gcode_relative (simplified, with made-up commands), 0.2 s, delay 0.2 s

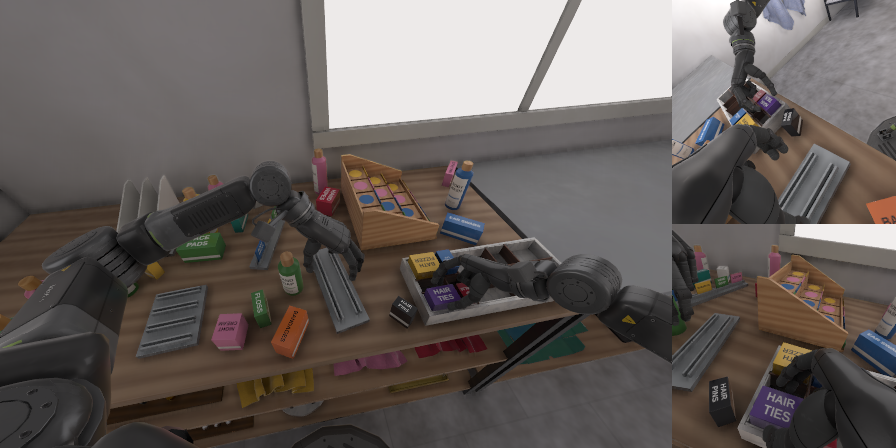R 453 -89 78, -25 44 -86, 87 50 0, 47, tips 15 16 125, 24 78 126, 6 78 126, -10 42 56, -22 42 51. L 398 154 122, -9 -2 -100, -19 98 -1, 77, tips 15 -1 124, 24 -93 125, 7 -92 125, -10 -41 66, -21 -39 60. Base. Head 20 40. Camera 103 29 560, 68 26 -69, 33 -94 -2

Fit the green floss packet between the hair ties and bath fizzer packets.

T1 G91 G1 X-6.8 Y-23.8 Z29.2 A-5.2 B-3.0 C0.1 S70.2
T1 M100 (ring) 0.0 -0.5 2.2
T1 M100 (little) -0.1 0.1 1.7
T2 G91 G1 X-15.0 Y23.5 Z6.8 A-0.1 B-0.9 C-8.4 S76.9
